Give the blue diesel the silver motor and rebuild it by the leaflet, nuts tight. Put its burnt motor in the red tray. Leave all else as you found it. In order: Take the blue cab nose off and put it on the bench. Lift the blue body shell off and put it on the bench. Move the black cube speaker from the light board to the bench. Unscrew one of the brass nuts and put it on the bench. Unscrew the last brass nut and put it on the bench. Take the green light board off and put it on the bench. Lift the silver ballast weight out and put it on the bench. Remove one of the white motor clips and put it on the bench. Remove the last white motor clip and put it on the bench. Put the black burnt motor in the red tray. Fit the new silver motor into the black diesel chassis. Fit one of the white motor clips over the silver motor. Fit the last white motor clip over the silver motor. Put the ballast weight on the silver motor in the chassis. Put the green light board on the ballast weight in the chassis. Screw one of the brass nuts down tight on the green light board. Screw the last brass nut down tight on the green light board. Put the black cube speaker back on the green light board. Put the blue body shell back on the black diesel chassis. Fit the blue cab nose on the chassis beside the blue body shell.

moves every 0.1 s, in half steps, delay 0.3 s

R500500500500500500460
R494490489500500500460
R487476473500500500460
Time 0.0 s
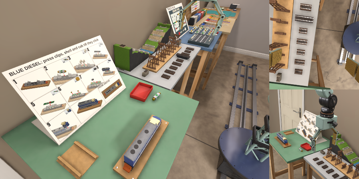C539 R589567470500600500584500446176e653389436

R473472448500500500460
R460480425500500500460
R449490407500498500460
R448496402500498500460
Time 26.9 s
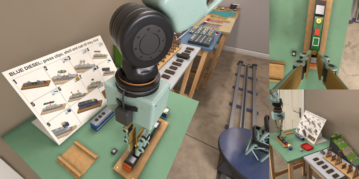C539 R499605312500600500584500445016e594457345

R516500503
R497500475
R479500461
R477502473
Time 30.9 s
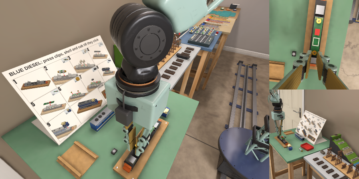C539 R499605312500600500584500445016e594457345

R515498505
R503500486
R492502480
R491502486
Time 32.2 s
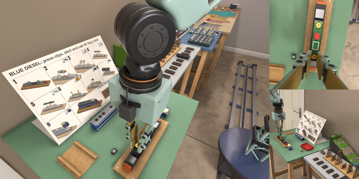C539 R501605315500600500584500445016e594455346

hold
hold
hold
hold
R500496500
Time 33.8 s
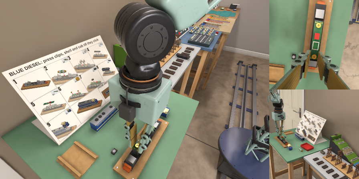C539 R501605315500600500584500445017e594455346

R495500475
R479502461
R477504473
R486502497
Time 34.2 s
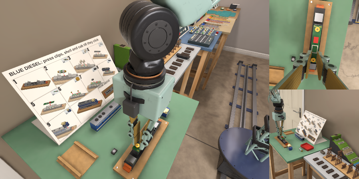C539 R503605317500600500584500445016e595452348

R505502525
R521500539
R523500527
R514500503
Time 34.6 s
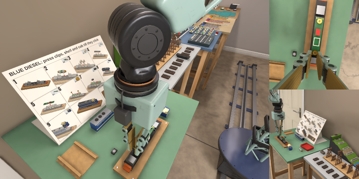C539 R499605312501600501584500445016e593458345

R495500475
R479500461
R477502473
R486502497
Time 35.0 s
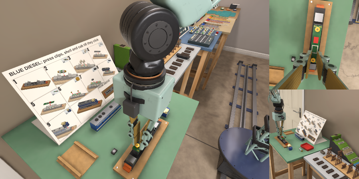C539 R503605317500600499584500445016e595452348

R505500525
R521500539
R523500527
R515500505
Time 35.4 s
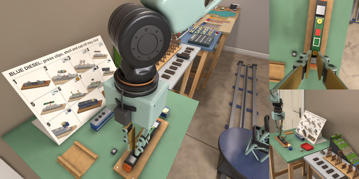C539 R499605313501600501584500445016e593458345

R503500484
R492500480
R489500486
R491502494
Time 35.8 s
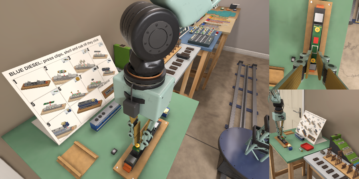C539 R503605317500600499584500445016e595452348

hold
R498500502
R500498502500500502491
R500500500
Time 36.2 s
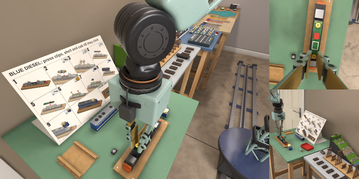C539 R501605315500600500584500445016e594455346

R500500498500500500500
hold
hold
R500498500
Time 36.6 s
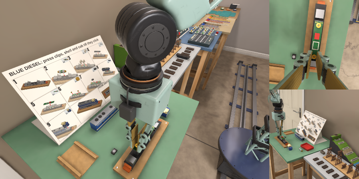C539 R501605315500600500584500445013e594455346

R500496500
R500496500
hold
hold
R498476502
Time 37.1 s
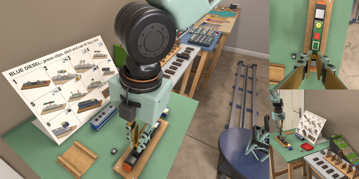C539 R501605315500600500584500445012e594455346

R490460508
R462480525
R439528541
R432568544
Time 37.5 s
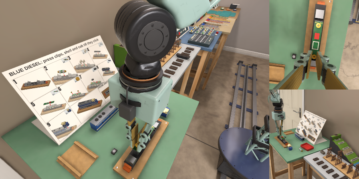C539 R501604315500600500584500446012e595454347

R444578538
R462574525
R481562515
R493534505
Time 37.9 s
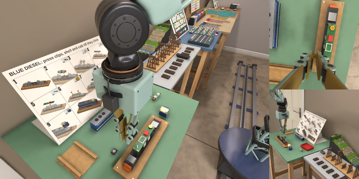C539 R491606322502600500584498446012e589464351

hold
hold
hold
R500510500
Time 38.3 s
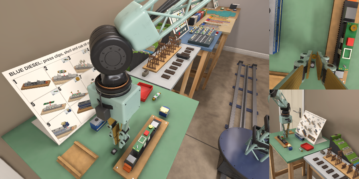C539 R486618325501600500584499445012e584475353

R500516500
R500516500
R500508500
R500506500
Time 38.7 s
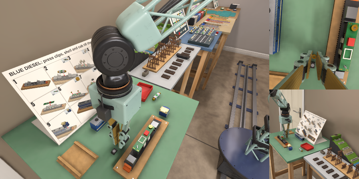C539 R486619325500600500584500445012e584475352

R500506500500500500511
hold
hold
hold
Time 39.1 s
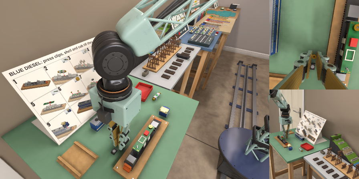C539 R486621325500600500584500445012e584476352

hold
hold
R504480501500502500500
R511456504500504500500
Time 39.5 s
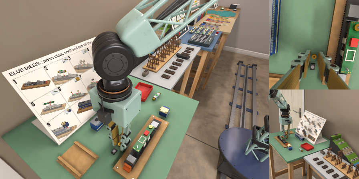C539 R486621325500600500584500445024e584476352

R531432510500510500500
R550426518500518500500
R567432523500526498500
R579440525500530498500
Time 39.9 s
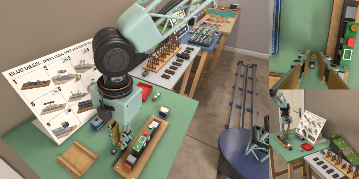C539 R487617326500600500583500444024e585472353

R584458527501532496500
R586472527501532496500
R567496523501526494500
R544512515501518494500
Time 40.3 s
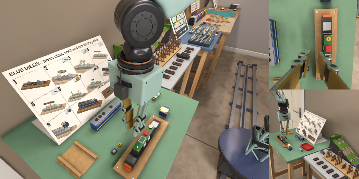C539 R500603330498600500572501431024e594449356

R519516508
hold
hold
hold
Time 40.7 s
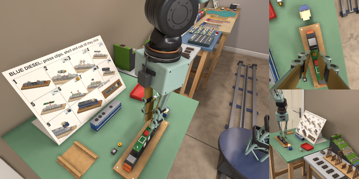C539 R514601335498600499558501418024e601437358

hold
hold
R500514500
R500526500
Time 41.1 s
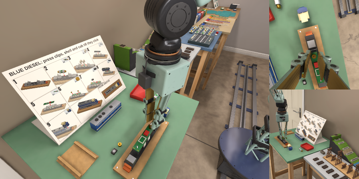C539 R515602335500600500557500418024e600438358

R500524500
R500512500
hold
R500500500500502500483
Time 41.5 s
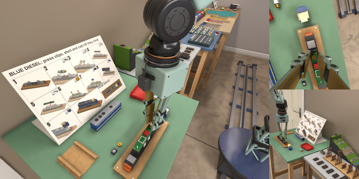C539 R515604335500600500557500418024e599440358

hold
R500500500500500500500
hold
hold
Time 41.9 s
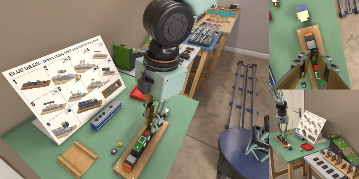C539 R515606335500600500557500418024e598441357

R500500500
hold
hold
R498500502500470500500
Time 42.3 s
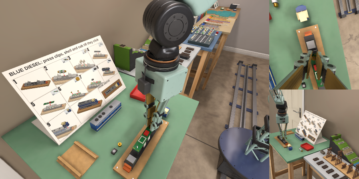C539 R515606335500600500556500417012e598441357

R497500504500440500500
R497500504500428500500
R498500502500428502500
R498500502500428502500
R496500501502434500510
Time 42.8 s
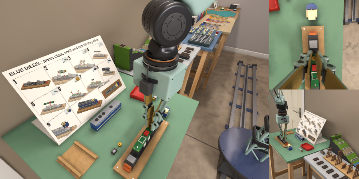C539 R515606335501600500578499437012e598441358

R498500502502460500504
hold
R500498508500514500500
R499498514500532500500
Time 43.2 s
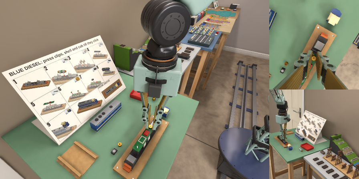C539 R514606336500600500598500478012e598441358

R506498509500538500500
R513498496500538500500
R504500478500538500500
R490500469500534500500
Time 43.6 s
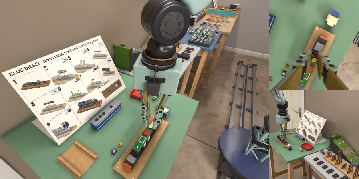C539 R514606337500600500595500470017e598441359

R483502480500522500500
R488502500
R502500519500500500500
R515500527
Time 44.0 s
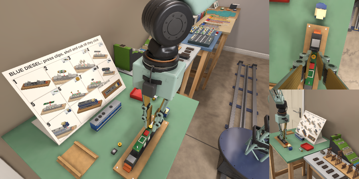C539 R514605334500600500585500448017e598441357

R519500520
R514500503
R500500482
R485500471
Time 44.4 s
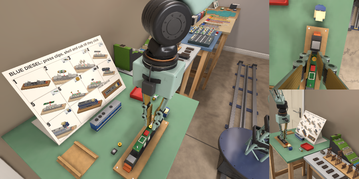C539 R515605337500600500584500445017e598441358

R481500480
R486502499
R500500518
R515500527
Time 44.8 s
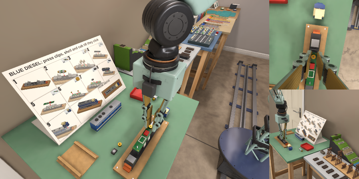C539 R514605334500600500584500445017e598441357

R519500520
R512500502
R500500480
R485500471
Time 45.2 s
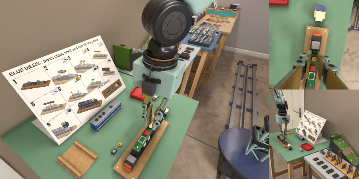C539 R515605337500600500584500446016e598441358

R481502480
R486502499
R500500520
R515500529
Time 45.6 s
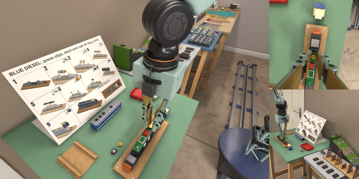C539 R514605334500600500584500445016e598441357

R519500520
R512500502
R500500480
R485500471
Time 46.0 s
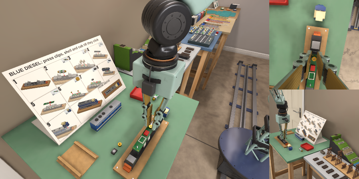C539 R515606337500600500584500446016e598441358

R483500480
R486500499
R500500518
R515502529
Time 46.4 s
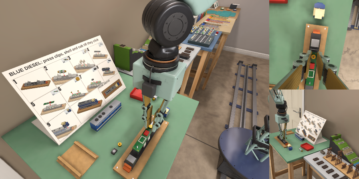C539 R514605334500600500584500445017e598441357

R518500522
R512500502
R500500480
R485500471
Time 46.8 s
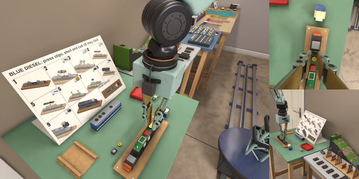C539 R515605337500600500584500446016e598441358

R481500480
R486500499
R500500520
R515500529
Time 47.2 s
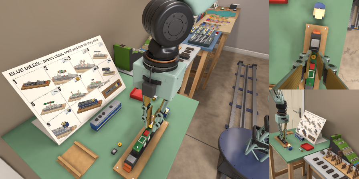C539 R514605334500600500584500445017e598441357

R519500520
R514500501
R500500482
R485500473
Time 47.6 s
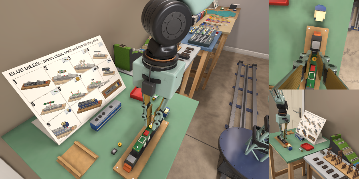C539 R515605337500600500584500446017e598441358

R481502480
R486502499
R500500518
R515500529
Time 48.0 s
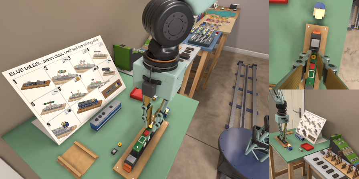C539 R514605334500600500584500445016e598441357

R519500520
R514500503
R500500482
R485500473
